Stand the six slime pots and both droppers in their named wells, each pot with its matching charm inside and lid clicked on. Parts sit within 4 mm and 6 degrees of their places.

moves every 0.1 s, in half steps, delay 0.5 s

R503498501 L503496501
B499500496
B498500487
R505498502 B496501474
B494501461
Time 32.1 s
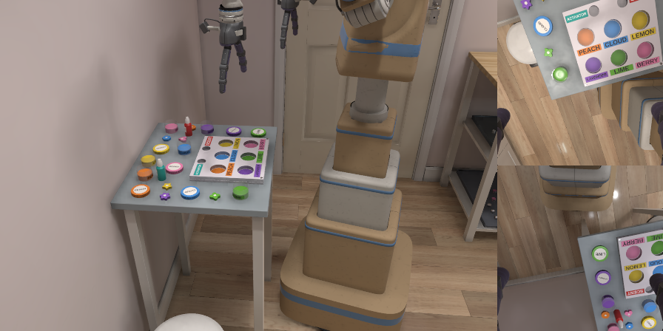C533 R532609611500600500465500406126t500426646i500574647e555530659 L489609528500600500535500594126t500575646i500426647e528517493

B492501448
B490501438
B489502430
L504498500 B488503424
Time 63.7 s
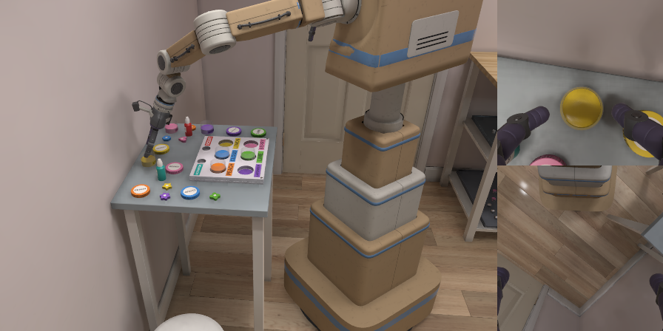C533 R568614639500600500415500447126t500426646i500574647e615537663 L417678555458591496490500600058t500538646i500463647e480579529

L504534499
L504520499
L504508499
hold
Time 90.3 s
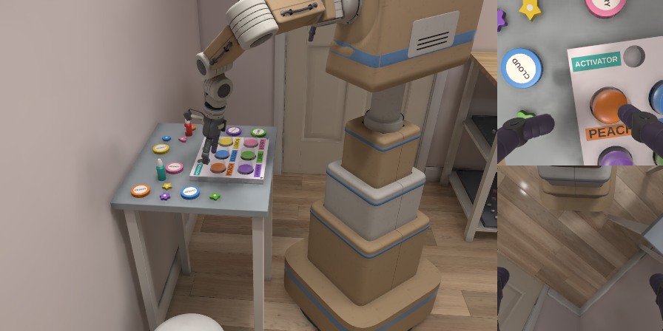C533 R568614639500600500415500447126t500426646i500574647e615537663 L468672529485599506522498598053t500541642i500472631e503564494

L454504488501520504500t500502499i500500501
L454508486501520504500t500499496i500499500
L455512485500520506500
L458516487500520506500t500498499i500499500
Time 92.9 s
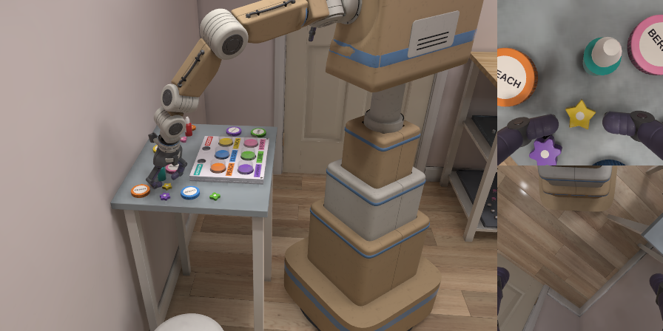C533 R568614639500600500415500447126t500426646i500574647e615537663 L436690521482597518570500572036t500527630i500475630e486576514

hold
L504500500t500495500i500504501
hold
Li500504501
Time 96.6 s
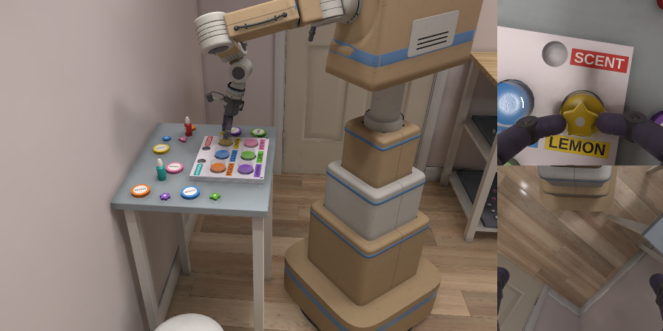C533 R568614639500600500415500447126t500426646i500574647e615537663 L477680578474596498490499600024t500521630i500481630e478583538

hold
L504500500500500500500
hold
hold
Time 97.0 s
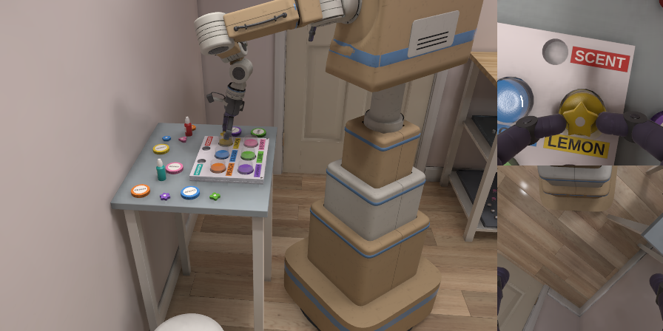C533 R568614639500600500415500447126t500426646i500574647e615537663 L477681578474597498490500599024t500521630i500481630e478583539

Lt500499500i500503499
L502494499i500501500
Lt500501500i500499500
Lt500503500i500497500
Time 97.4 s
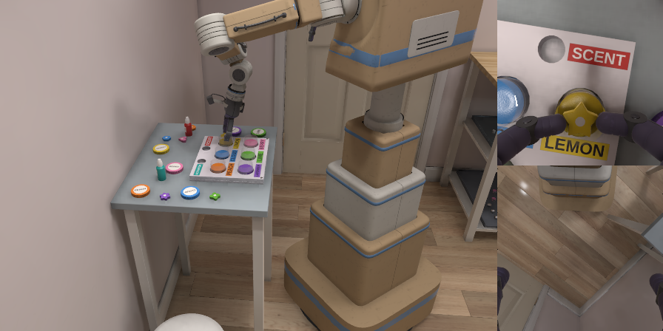C533 R568614639500600500415500447126t500426646i500574647e615537663 L478682578475597498490500600024t500521630i500481630e478584539

Lt500506501i500495500
L502494499t500506500i500493500
L498480501t500503500
L489466504500498504500t500501499
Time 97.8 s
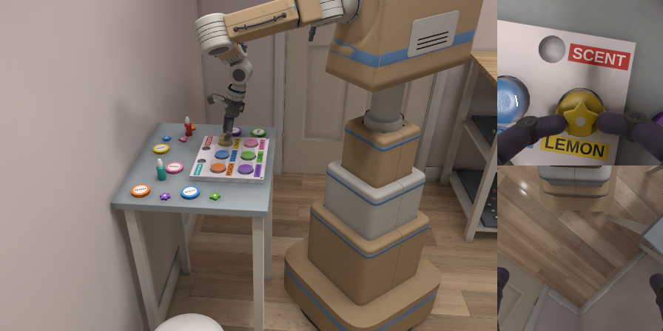C533 R568614639500600500415500447126t500426646i500574647e615537663 L477682578474597498490500599025t500522630i500481631e478584540

L458458514499494507500
L424458526498492512500
L403468532496492512500
L400482531497492514500
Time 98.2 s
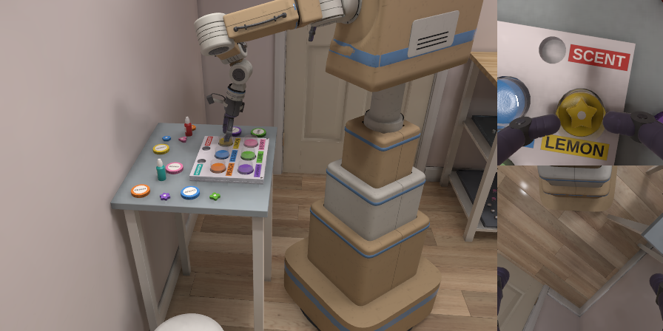C533 R568614639500600500415500447126t500426646i500574647e615537663 L477682578474597497490500599037t500528631i500475631e478584539

L399490532497492514500
L397496533497492514500
L397504535497492514500
L400514531498492516500
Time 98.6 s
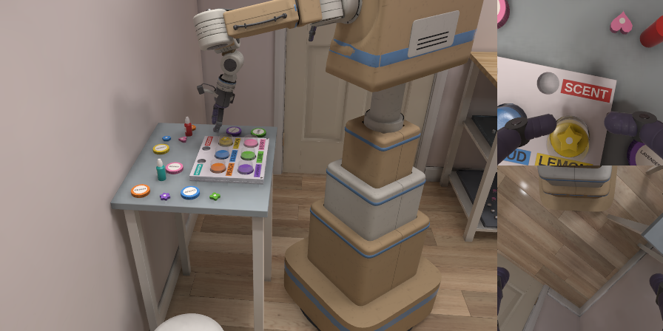C533 R568614639500600500415500447126t500426646i500574647e615537663 L466674582469595496486500599039t500528630i500473631e478581540

L406532529498492516500
L418550526500492515500
L447554517499494513500
L475548508500496511500
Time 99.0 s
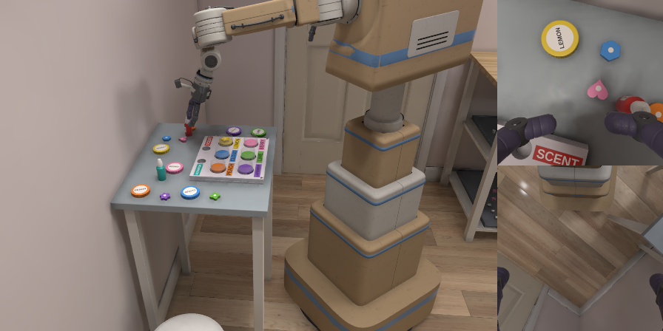C533 R568614639500600500415500447126t500426646i500574647e615537663 L444673588462592491480501598039t500528630i500473631e477581548

L494528502
hold
hold
hold
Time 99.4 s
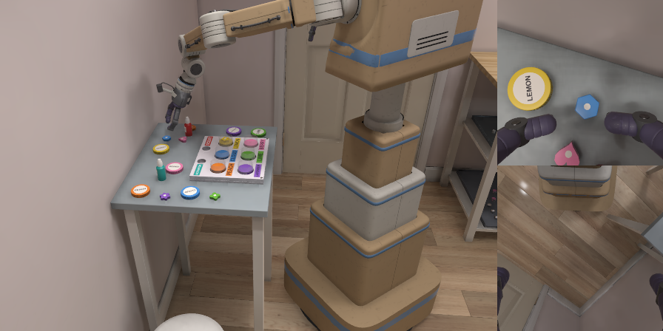C533 R568614639500600500415500447126t500426646i500574647e615537663 L425681594455588487474501597039t500528630i500473631e479587562

L503516497499500503500
L503532497
L504532499
L504518499
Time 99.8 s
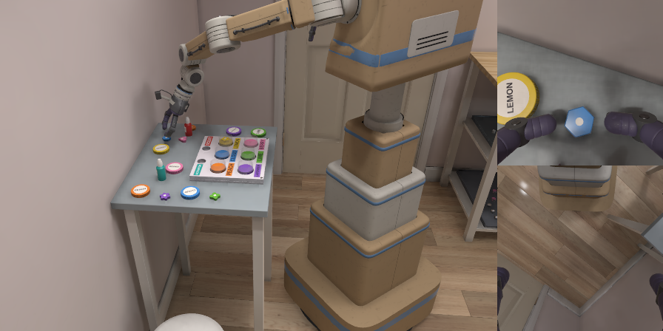C533 R568614639500600500415500447126t500426646i500574647e615537663 L423687595452587487473500596039t500528630i500473631e482592568

L506508498
hold
hold
hold
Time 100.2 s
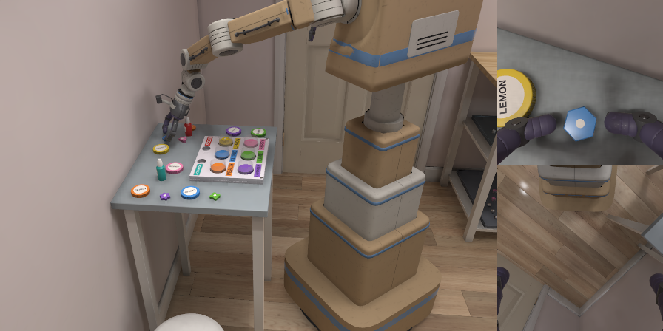C533 R568614639500600500415500447126t500426646i500574647e615537663 L423691594452586486473501596039t500528630i500473631e484595570

Lt500494501i500504501
L504502500
L504502500498500501500i500504501
Li500504501
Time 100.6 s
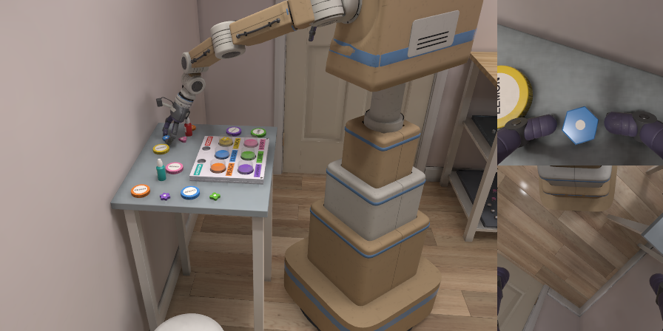C533 R568614639500600500415500447126t500426646i500574647e615537663 L423693594451586486473500596039t500528629i500473630e485597571

Li500504501
Lt500503501i500505501
Lt500502500i500501500
Lt500499500i500502499
Lt500499500
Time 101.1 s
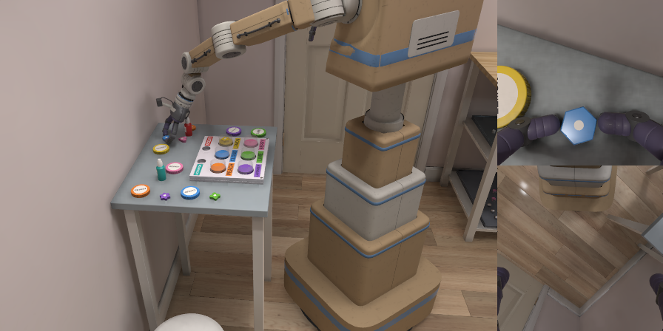C533 R568614639500600500415500447126t500426646i500574647e614537663 L423693595451586486473500596030t500523630i500476630e486598572

Lt500498501i500502500
L507498497
L506492498
L503482497
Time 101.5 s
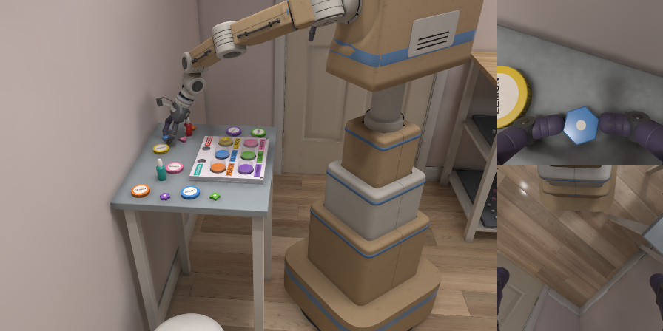C533 R568614639500600500415500447126t500426646i500574647e614537663 L423693594451586485473501596028t500523629i500479630e486598573

L503464497t500498500i500503500
L512450493499502503500
L536436477
L562430456500504500500
L581442439t500497499i500503499
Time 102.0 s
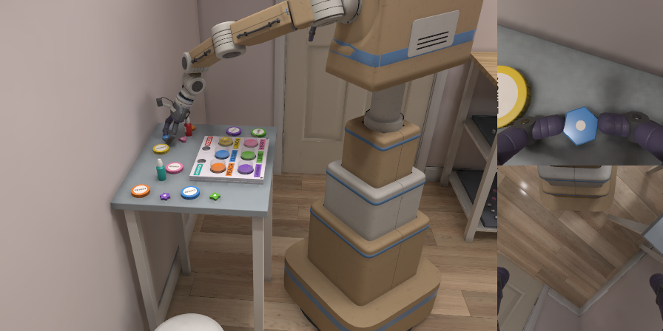C533 R568614639500600500415500447126t500426646i500574647e614537663 L423693595451586485473501596027t500522629i500479630e485598572

L592462433501504497500
L595480432499504498500e497482432
L600490428499504498500e500484442
L599498430499504498500i500504499
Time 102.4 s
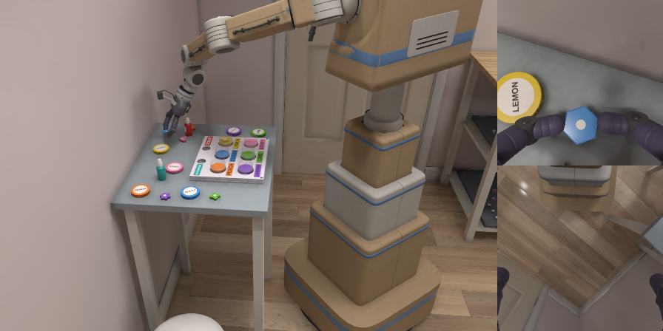C533 R568614639500600500415500447126t500426646i500574647e615537663 L425685593450585485474501596026t500522630i500480630e481591564

L599502430
L597506429499502498500
L595510432499504498500
L577516445
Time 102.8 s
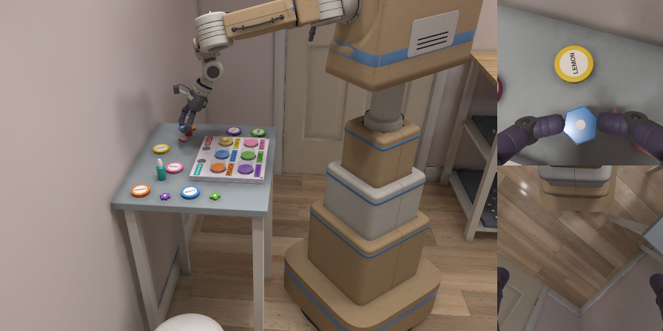C533 R568614639500600500415500447126t500426646i500574647e615537663 L443676580450586488477500597026t500522630i500480631e478584545

L554520463499502498500
L529514482
L512504493
hold
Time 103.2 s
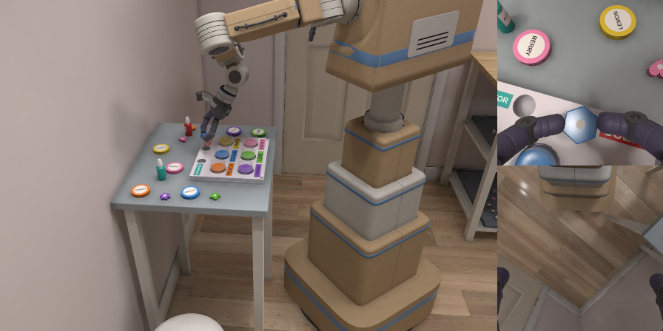C533 R568614639500600500415500447126t500426646i500574647e615537663 L463677566450586490480500598025t500522630i500480631e479583536

hold
L504500500
L506506500
hold
